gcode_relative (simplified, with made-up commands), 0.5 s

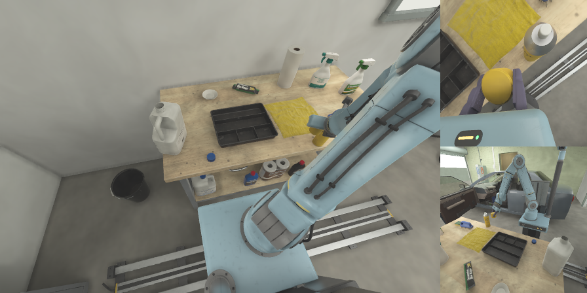R 343 -333 162, 53 -32 -79, -52 -85 0, 43. Base. Camera 9 169 679, 54 -13 -83, -23 -97 0

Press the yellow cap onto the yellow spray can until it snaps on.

G91 G1 X-30.9 Y-35.7 Z43.0 A-0.2 B0.1 C-7.0 S34.0
